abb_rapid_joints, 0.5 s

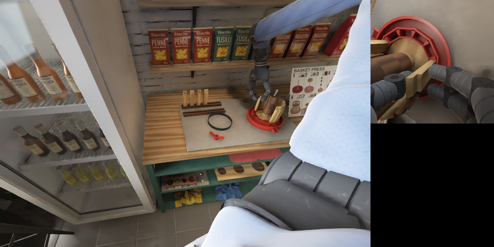R joints -25 123 -10 87 -70 33 90, 508 -855 134, -26 1 -97, 96 7 -26, 19, tips 0 -38 177, 15 4 174, -15 4 174. Torso joints 617. Base. Camera 123 -57 638, 60 -41 -68, -57 -82 0
MoveAbsJ [-24.7,122.7,-10.5,87.4,-69.6,33.3,89.5], vmax, fine, tool0;
g_MoveTo 19.2;
Set_thumb [0.0,-37.7,176.6];
Set_index [15.2,4.1,173.8];
Set_middle [-15.2,4.0,173.6];
Set_torso [617.4];
Set_base [0.0,0.0,0.0];

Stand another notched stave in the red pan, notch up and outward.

MoveAbsJ [-21.9,130.0,-12.8,90.2,-68.1,36.7,80.3], vmax, fine, tool0;
g_MoveTo 18.9;
Set_thumb [0.0,-37.6,176.7];
Set_index [15.2,3.9,173.3];
Set_middle [-15.2,3.9,173.6];
Set_base [0.0,-0.1,0.0];
